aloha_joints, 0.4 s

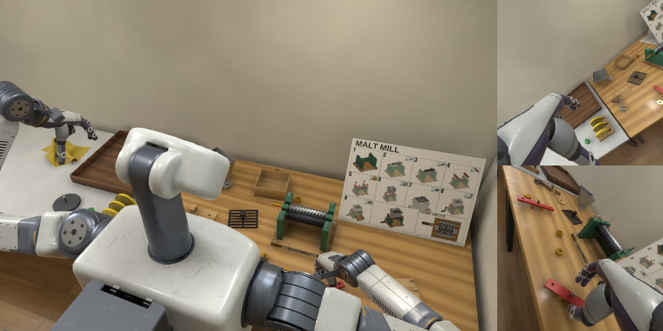R joints 18 71 -48 128 46 -44 18, 399 -229 793, 0 0 -100, 78 63 0, 41, tips 15 18 124, 24 75 125, 7 75 125, -10 40 66, -21 39 60. L joints -55 74 109 124 100 -104 19, 298 458 1182, 0 0 -100, -100 0 0, 96, tips 15 12 123, 23 -106 124, 6 -106 125, -10 -40 66, -21 -39 60. Torso joints 670. Base. Camera -289 -301 1780, 71 31 -63, 38 -92 -3
[-0.956, 1.292, 1.905, 2.164, 1.752, -1.817, 0.338, 1.00, 0.015, 0.012, 0.123, 0.023, -0.106, 0.124, 0.006, -0.106, 0.125, -0.010, -0.040, 0.066, -0.021, -0.039, 0.060, 0.309, 1.243, -0.841, 2.234, 0.808, -0.765, 0.322, 0.43, 0.015, 0.018, 0.124, 0.024, 0.075, 0.125, 0.007, 0.075, 0.125, -0.010, 0.040, 0.066, -0.021, 0.039, 0.060, 0.670, 0.000, 0.000, 0.000]

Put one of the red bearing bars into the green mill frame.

[-0.956, 1.292, 1.905, 2.164, 1.752, -1.817, 0.338, 1.00, 0.015, 0.012, 0.123, 0.023, -0.106, 0.124, 0.005, -0.106, 0.125, -0.010, -0.040, 0.066, -0.021, -0.039, 0.060, 0.265, 1.191, -0.869, 2.161, 0.741, -0.712, 0.307, 0.18, 0.016, 0.032, 0.122, 0.023, 0.067, 0.124, 0.006, 0.066, 0.124, -0.010, 0.040, 0.065, -0.021, 0.039, 0.059, 0.670, 0.000, 0.000, 0.000]
